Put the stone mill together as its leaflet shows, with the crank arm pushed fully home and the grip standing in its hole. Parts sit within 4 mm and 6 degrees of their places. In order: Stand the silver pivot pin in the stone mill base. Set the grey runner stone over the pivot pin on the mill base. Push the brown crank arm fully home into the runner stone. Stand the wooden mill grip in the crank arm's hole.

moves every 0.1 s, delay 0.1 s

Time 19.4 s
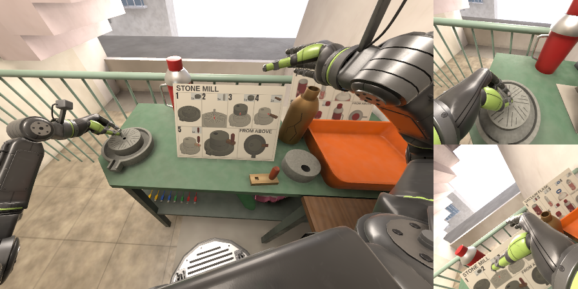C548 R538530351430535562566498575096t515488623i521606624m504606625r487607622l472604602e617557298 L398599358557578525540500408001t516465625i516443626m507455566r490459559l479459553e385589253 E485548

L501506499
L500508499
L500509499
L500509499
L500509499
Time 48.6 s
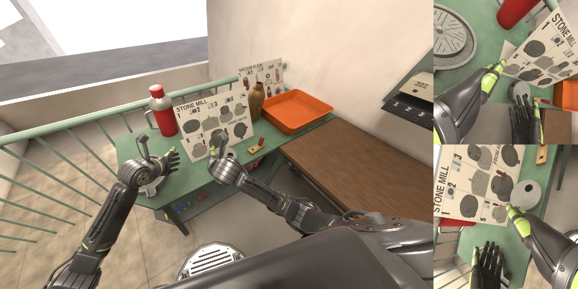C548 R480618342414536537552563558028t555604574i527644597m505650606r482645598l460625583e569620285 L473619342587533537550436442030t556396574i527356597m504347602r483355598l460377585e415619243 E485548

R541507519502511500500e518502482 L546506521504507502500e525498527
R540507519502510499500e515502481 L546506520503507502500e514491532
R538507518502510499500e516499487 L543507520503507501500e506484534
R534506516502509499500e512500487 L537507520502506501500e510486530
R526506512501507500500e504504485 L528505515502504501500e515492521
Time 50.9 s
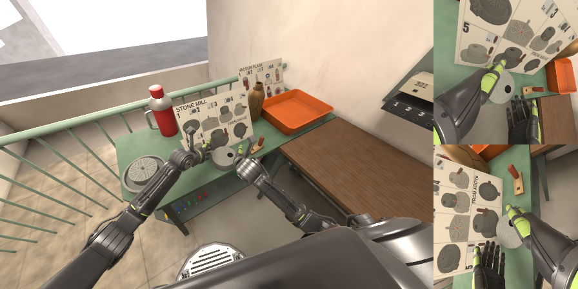C548 R508631357427535559566560546028t555604574i527644597m505650606r482645598l459625583e580622269 L504632358591534522539442428030t556396574i527356597m504347602r483355598l460377585e430615265 E485548

R499519499e490507485 L500520499
R497512499 L502513498
R493505500 L506505497
R490500502 L510500497
R487499502m499503496 L511499496
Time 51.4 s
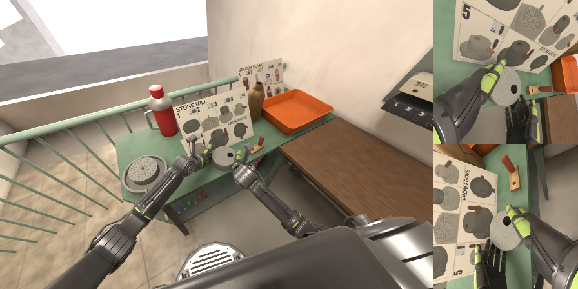C548 R507638357428535560566560545028t555604574i527644597m505651605r482645598l459625583e577624265 L505639358592534522538442428030t556396574i527356597m504347602r483355598l460377585e432616264 E485548

R486498502 L511499496
R484498502 L512498496i499502502
R484498502m499496503 L513498495i499503503r499504504
R484498502m499496504r500496504 L514498495i499503503m500504505
R483498502i500497504m499495504r500495505 L514498494r499506507
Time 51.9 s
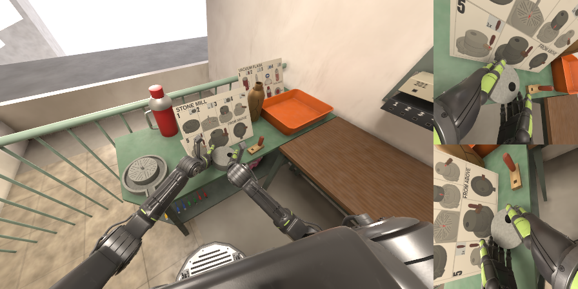C548 R503639359431538561570558543033t555604574i527646593m505658596r482649593l459625583e570626268 L509640357590536524542444429033t556396574i527353593m505342596r483350591l460377585e435617263 E485548

R482497502i500496505r500494507 L514498494r499506507
R483497501i499494507m499493506r500495507 L515497494r499507508
R484497500m499494506r500493509 L515497493r499508509
R485497500m499491509r501491511 L515497493i499506507m500508509r499509511
Ri498491511m499491511r501490513 Li499507508m499508510r499510512
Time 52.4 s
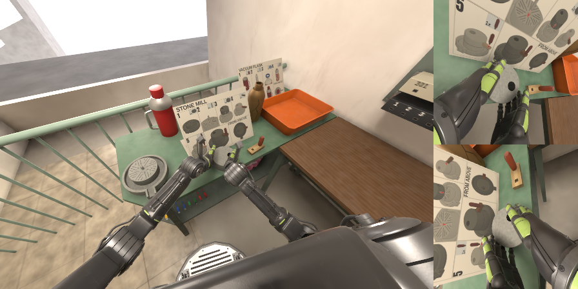C548 R501639359432539562571557542036t555604574i528650588m505659592r482652587l459625583e568626268 L510640357589538525543445429035t556396574i527352590m505341594r483349589l460377585e437617263 E485548

R485496499i498490512m499491512r501488515 Li499508509m499510512r499511513
Ri498489513m498490513r501487516 L515496493i499508510m499511513r499511514
Ri497489514m498489513r501486516 Li499508510m499512514r499512515
Ri497488514m498488514r501486517 Li499509510r499513515
R484494500i497488515m498488514r501485518 L515494493i499509511m500513515r499514516
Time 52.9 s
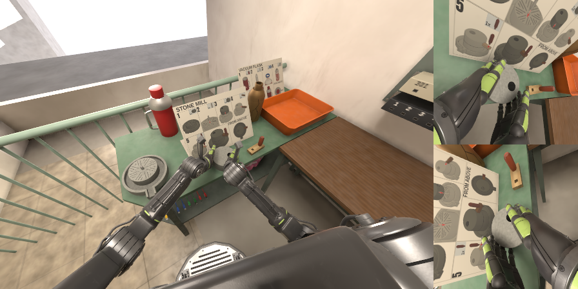C548 R502639359432540562571557541034t555604574i528649590m504658594r482651589l459625583e568626268 L510640357589538526544445429034t556396574i527353592m504342595r482349590l460377585e437617263 E485548

R484493499i497487515m499488515r501484518 L515493493i498510511m500513515r499514516
R484491499i497487515m499488515r502484518 L515491493i498510511m500514515r499515517
R484488499i497486516r503483518 L516488493i499511512m500515516r500516517
R484485500i498485516r503482519e502498507 L517485492m501516516r501517518e500496506
R484482500i498485515m501487515r505481519 L518481493i500511512m502516516r502518518
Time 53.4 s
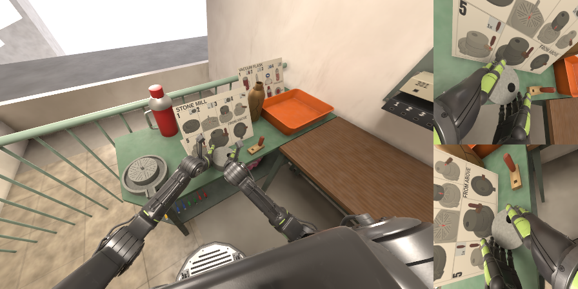C548 R502638358433540562571557540032t555604574i526646594m502657598r479649592l459625583e568626267 L509639357588539526545444430032t556396574i525354594m502344598r479351592l460377585e437617262 E485548

R484480500i499486514m503486515r506480519 L518480493i500512513m504516517r504518519
R485481500i499487513m503485515r507480520 L518479493r505519519
R485484500i499487511m504485515r507479520 L519482493m505517517r505520520
Ri498487511r507478520 Li499508508m505518518r506521520
R483491500i497489509m503486513r507479519 L520489494i499507507m505518518
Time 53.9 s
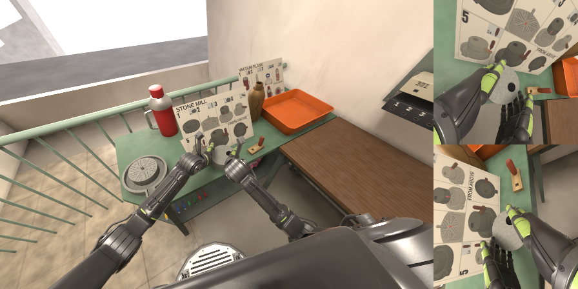C548 R503633358433540562571557540028t555604574i528641600m503653602r480646596l459625583e569625269 L508635357588540526546444431028t556396574i527360601m502345600r477353594l460377585e435616263 E485548

Li499506505m505519518r507521520
Ri496491508m503487512r507479518 Li499505504m506517517r508521520
Rm503487512r508479518 Li499504503r508522520
R481488498503493507500r508478519 L519486491501505493500m505518516r509521519
R478482494503490507500i495492508m503487512 L514481489501502493500i498503502m505519517r509521519
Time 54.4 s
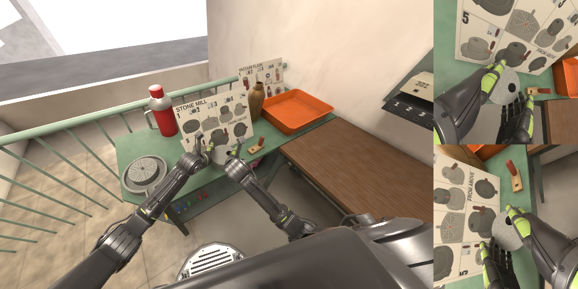C548 R503633358432541561571558540028t555604574i528641599m504653602r481646596l459625583e569625269 L507634356588540527547444431027t556396574i527362603m504346601r478354596l460377585e435616263 E485548

R475478491503487507500i495492507r508477519 L509477487501499493500i498502501r510521519
R472477488503485507500i495493507m503488512 L505476485501497493500i498501500r510522519
R470479486503483507500i495494506 L503478485502495494500i498498498m503518515r511522519
R468482485503482507500e508495510 L501482485502494494500i498496497
R467484485502481507500i497494505m502489511 L500484485502493494500i499495496m501517515r509523519
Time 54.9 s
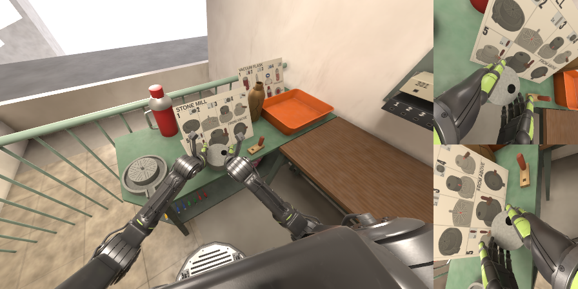C548 R497627353423539550563559551028t555604574i526641599m505653603r482645597l459625583e571624271 L501628353582540540557445439026t556396574i527362602m507347602r482354596l460377585e435619258 E485548

R467485485502481507500m502489510 L499484486502492494500i499496496e501505489
R467485485502481507500i497495504 L499483487502492494500e495502494
R466484484501482507500i497495505 L498483488503493494500i498498497m500517515e495501496
R466483484501482507500m501489510 L498483490503493494500i498498498e500503495
R466482484501481507500i497495505 L497481491503493494500i499499498m499516514e505503494
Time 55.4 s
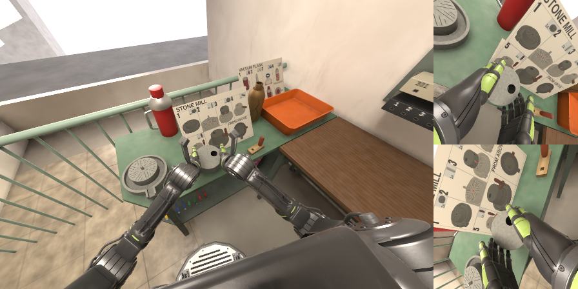C548 R487622346413539529548560564028t555604574i526641599m505653603r482645597l459625583e574622277 L491624347570541559570445455029t556396574i526357597m507347603r482354596l460377585e433622252 E485548

R466482485501481507500i497496504m501490510r507477519 L496481492503493495500i501500500e507503495
R465482485500481507500i498497503 L495481494503492495500e506502497
R464482485500481507500 L494482496503492495500m498516514
R464482485499481507500i498497503m500490510 L493482497504492495500m498515514
R464483485499481507500i498497503 L492482498504492495500
